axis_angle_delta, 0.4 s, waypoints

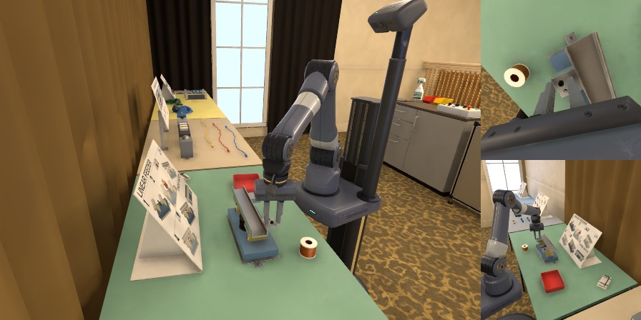R 480 223 119, 0 0 -100, 90 -43 0, 24. Base. Camera 900 779 586, -45 -81 -38, -88 48 2

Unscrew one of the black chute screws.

rotation: -0.01 0.00 1.00 25.9; gripper: 0.0
base: 0.0 0.0 0.0
